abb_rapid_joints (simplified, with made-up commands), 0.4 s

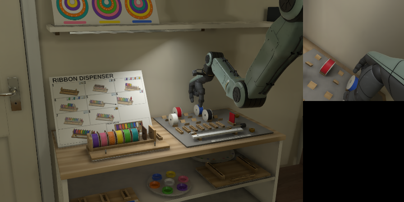R joints 28 33 76 6 -73 -9, 720 -299 92, 0 1 -100, 95 -33 -1, 42, tips 20 14 149, 20 98 150, 8 52 89, -13 48 79. Torso joints 672. Base. Camera -320 851 542, 74 -61 -28, -64 -77 0
MoveAbsJ [28.3,33.1,75.9,6.0,-72.8,-9.1], v10, fine, tool0;
g_MoveTo 42.0;
Set_thumb [19.5,14.0,148.7];
Set_index [19.8,97.8,149.9];
Set_middle [8.1,52.5,89.3];
Set_ring [-13.2,48.4,79.4];
Set_torso [672.2];
Set_base [0.0,0.0,0.0];

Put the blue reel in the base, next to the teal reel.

MoveAbsJ [30.5,36.8,69.0,7.4,-69.2,-11.7], v100, fine, tool0;
Set_thumb [19.5,13.9,148.7];
Set_index [19.8,97.9,149.9];
Set_middle [8.1,52.5,89.4];
Set_ring [-13.3,48.3,79.5];
